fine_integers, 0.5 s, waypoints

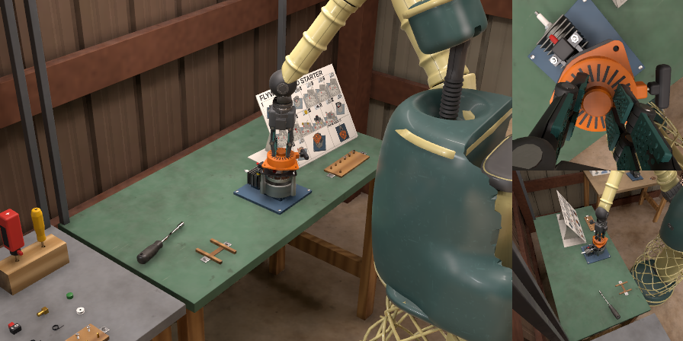R 660 -188 182, 0 -1 -100, -88 -48 0, 32. Base. Camera -510 1472 1279, 53 -69 -50, -79 -61 0
66006,-18844,18173,27011,-15961,119,3204,0,0,0

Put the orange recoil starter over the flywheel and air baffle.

66424,-18564,18046,27028,-15965,157,46,9,1,0
